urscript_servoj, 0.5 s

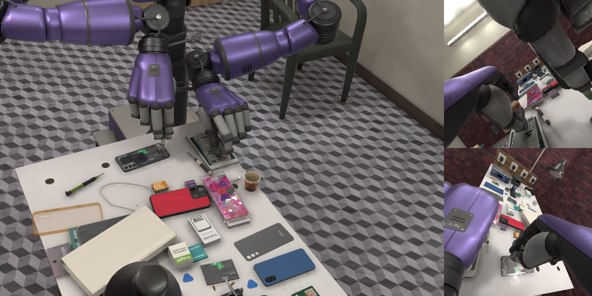R joints 90 52 -96 137 44 -97 110, 622 -308 100, 3 2 -100, 91 -42 2, 0, tips 28 73 217, 42 90 220, 10 87 218, -18 75 98, -39 73 89. L joints 78 1 -106 99 -4 -94 105, 764 -168 59, 62 -6 -78, -78 7 -62, 12, tips 29 -54 196, 30 -110 198, 11 -76 130, -17 -70 116, -37 -69 104. Torso joints 398. Camera 1810 -852 1126, -65 42 -64, 48 87 8
servoj([1.5657, 0.9155, -1.6730, 2.3853, 0.7711, -1.6927, 1.9120]) # right
rq_move(255) # right
set_thumb([0.028, 0.073, 0.217]) # right
set_index([0.042, 0.090, 0.220]) # right
set_middle([0.010, 0.087, 0.218]) # right
set_ring([-0.018, 0.075, 0.098]) # right
set_little([-0.039, 0.073, 0.089]) # right
servoj([1.3617, 0.0201, -1.8587, 1.7329, -0.0707, -1.6375, 1.8245]) # left
rq_move(236) # left
set_thumb([0.029, -0.054, 0.196]) # left
set_index([0.030, -0.110, 0.198]) # left
set_middle([0.011, -0.076, 0.130]) # left
set_ring([-0.017, -0.070, 0.116]) # left
set_little([-0.037, -0.069, 0.104]) # left
set_torso([0.398])

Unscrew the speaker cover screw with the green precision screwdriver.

servoj([1.5560, 0.9169, -1.6774, 2.3821, 0.7571, -1.6865, 1.9126]) # right
set_thumb([0.028, 0.082, 0.214]) # right
set_index([0.040, 0.084, 0.218]) # right
set_middle([0.010, 0.084, 0.216]) # right
set_ring([-0.018, 0.075, 0.097]) # right
set_little([-0.038, 0.073, 0.089]) # right
servoj([1.3615, 0.0197, -1.8588, 1.7318, -0.0704, -1.6370, 1.8244]) # left
rq_move(237) # left
set_index([0.030, -0.109, 0.198]) # left
set_ring([-0.017, -0.071, 0.116]) # left
set_little([-0.037, -0.068, 0.103]) # left
